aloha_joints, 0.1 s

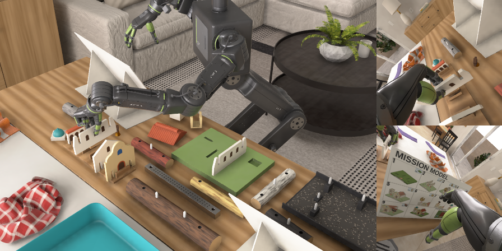R joints 115 27 -77 132 85 -103 103, 364 -47 1011, 1 -1 -100, 100 0 1, 96, tips 15 -12 123, 21 106 124, 4 106 125, -13 107 122, -28 104 102. L joints 75 44 -49 55 92 -85 -54, 624 335 883, 0 1 -100, -50 86 1, 3, tips 15 -35 124, 24 -53 126, 6 -53 125, -10 -43 55, -22 -41 51. Torso joints 302. Base. Camera 660 1648 1789, -23 -79 -57, -96 28 0
[1.313, 0.762, -0.858, 0.958, 1.613, -1.480, -0.940, 0.03, 0.015, -0.035, 0.124, 0.024, -0.053, 0.126, 0.006, -0.053, 0.125, -0.010, -0.043, 0.055, -0.022, -0.041, 0.051, 2.012, 0.467, -1.352, 2.298, 1.484, -1.801, 1.794, 1.00, 0.015, -0.012, 0.123, 0.021, 0.106, 0.124, 0.004, 0.106, 0.125, -0.013, 0.107, 0.122, -0.028, 0.104, 0.102, 0.302, 0.000, 0.000, 0.000]

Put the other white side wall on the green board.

[1.377, 0.775, -0.905, 0.962, 1.650, -1.501, -0.916, 0.00, 0.016, -0.047, 0.120, 0.022, -0.047, 0.123, 0.006, -0.047, 0.121, -0.011, -0.043, 0.055, -0.021, -0.040, 0.051, 2.014, 0.468, -1.350, 2.297, 1.488, -1.803, 1.792, 1.00, 0.015, -0.012, 0.123, 0.021, 0.106, 0.124, 0.004, 0.106, 0.125, -0.013, 0.107, 0.122, -0.028, 0.104, 0.102, 0.301, 0.000, 0.000, 0.000]
